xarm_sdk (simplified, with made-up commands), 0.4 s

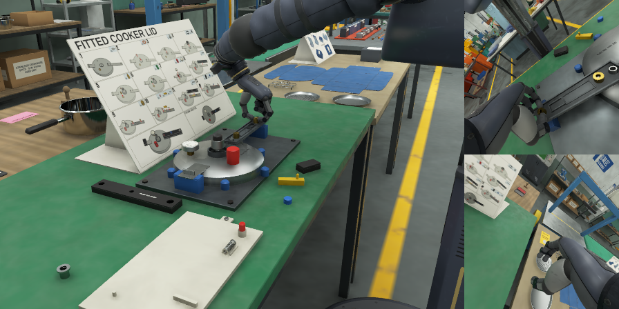R 419 -436 312, 0 0 -100, 100 0 0, 40, tips 15 19 124, 24 75 125, 6 74 125, -10 40 66, -21 39 60. L 484 3 55, 0 0 -100, 98 18 0, 4, tips 18 -33 106, 19 -59 108, 7 -45 62, -10 -42 56, -22 -42 51. Camera -139 1005 457, 53 -75 -39, -82 -58 -1
right.set_servo_cartesian([418.7, -436.3, 311.7, 179.7, 0.1, 89.9])
right.set_gripper_position(355)
right.move_thumb(15.0, 19.2, 124.3)
right.move_index(24.0, 74.5, 125.5)
right.move_middle(5.8, 74.2, 125.2)
right.move_ring(-9.6, 40.0, 65.9)
right.move_little(-21.1, 38.8, 59.7)
left.set_servo_cartesian([483.6, 3.4, 54.6, 179.8, 0.3, 100.2])
left.set_gripper_position(33)
left.move_thumb(18.1, -32.9, 106.3)
left.move_index(18.9, -58.8, 107.9)
left.move_middle(6.5, -44.6, 62.5)
left.move_ring(-9.8, -42.2, 56.1)
left.move_little(-22.2, -42.2, 50.6)

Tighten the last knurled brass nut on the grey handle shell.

right.set_servo_cartesian([419.0, -436.4, 311.6, 179.8, 0.0, 90.0])
right.set_gripper_position(360)
right.move_thumb(15.2, 18.8, 124.3)
right.move_ring(-9.7, 40.0, 65.4)
right.move_little(-20.8, 38.8, 59.7)
left.set_servo_cartesian([482.8, 4.1, 53.4, 180.1, -0.1, 54.8])
left.set_gripper_position(0)
left.move_thumb(18.5, -39.7, 102.9)
left.move_index(20.3, -49.5, 103.5)
left.move_middle(6.5, -44.7, 62.5)
left.move_ring(-9.9, -42.3, 56.0)
left.move_little(-21.7, -41.7, 50.8)
